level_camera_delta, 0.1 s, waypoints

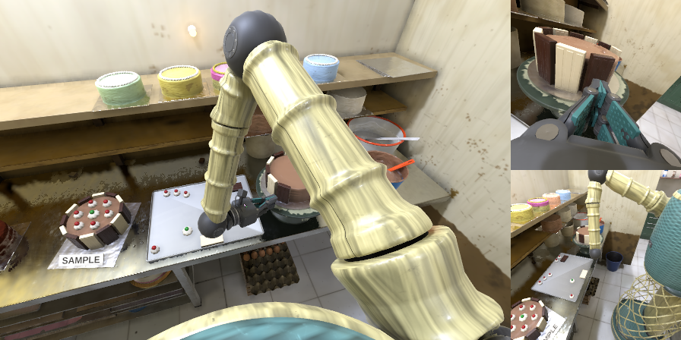R 56 631 501, 80 24 54, 56 0 -83, 0. Base. Camera 1641, 0 69 73, 100 0 0

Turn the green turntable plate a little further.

R504507501501501498501 B500500500
